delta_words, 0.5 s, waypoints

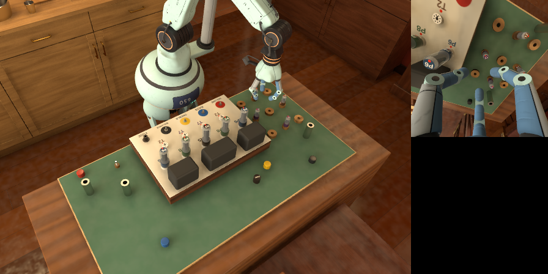R 238 820 902, -1 100 0, 88 1 47, 46, tips 0 -31 147, 27 15 147, -27 15 146. Base. Camera 999, 2 77 64, 100 -3 0

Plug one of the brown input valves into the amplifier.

R right 116 down 68 away 105 ccw 36 tipright 1 open 1t500500499i500500500m500500500 B500500500
